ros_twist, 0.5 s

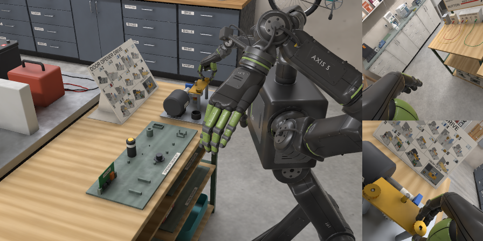R 181 -688 127, 2 0 -100, 94 -34 2, 20, tips 16 31 124, 24 66 125, 6 66 125, -10 43 56, -22 42 51. L 269 415 509, 0 1 -100, -77 -64 -1, 96, tips 15 12 123, 21 -106 124, 4 -106 125, -13 -107 122, -28 -104 102. Base. Camera 386 1085 939, -3 -86 -51, -100 5 -1

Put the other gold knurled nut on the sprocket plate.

right_twist: {linear: {x: 0.002, y: 0.004, z: -0.003}, angular: {x: 0.05, y: 0.01, z: -1.26}}
right_gripper: {position: 0.005}
right_thumb: {thumb_x: 0.000, thumb_y: 0.000, thumb_z: 0.000}
right_index: {index_x: 0.000, index_y: 0.000, index_z: 0.000}
right_middle: {middle_x: 0.000, middle_y: 0.000, middle_z: 0.000}
right_ring: {ring_x: 0.000, ring_y: 0.000, ring_z: 0.000}
right_little: {little_x: 0.000, little_y: 0.000, little_z: 0.000}
left_twist: {linear: {x: 0.000, y: 0.000, z: 0.000}, angular: {x: 0.00, y: 0.00, z: 0.00}}
left_gripper: {position: 0.096}
left_thumb: {thumb_x: 0.000, thumb_y: 0.000, thumb_z: 0.000}
left_index: {index_x: 0.000, index_y: 0.000, index_z: 0.000}
left_middle: {middle_x: 0.000, middle_y: 0.000, middle_z: 0.000}
left_ring: {ring_x: 0.000, ring_y: 0.000, ring_z: 0.000}
left_little: {little_x: 0.000, little_y: 0.000, little_z: 0.000}
cmd_vel: {linear: {x: 0.000, y: 0.000}, angular: {z: 0.000}}
